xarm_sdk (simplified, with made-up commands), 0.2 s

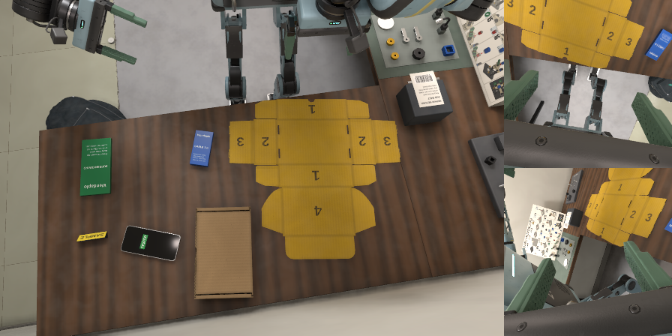R 312 -331 335, 27 88 -39, 52 -47 -71, 81. L 429 54 437, 0 0 -100, 0 -100 0, 110. Base. Camera 810 -111 1008, -26 3 -96, 8 100 1
right.set_servo_cartesian([311.6, -330.8, 335.3, -118.8, -35.8, 1.0])
right.set_gripper_position(625)
left.set_servo_cartesian([429.1, 54.0, 436.7, 179.9, 0.0, 0.1])
left.set_gripper_position(850)
base.move(0.0, 0.0, 0.0)

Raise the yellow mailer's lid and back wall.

right.set_servo_cartesian([312.2, -302.8, 285.7, -108.6, -30.0, 0.5])
right.set_gripper_position(571)
left.set_servo_cartesian([429.2, 54.2, 436.5, 179.9, 0.0, 0.1])
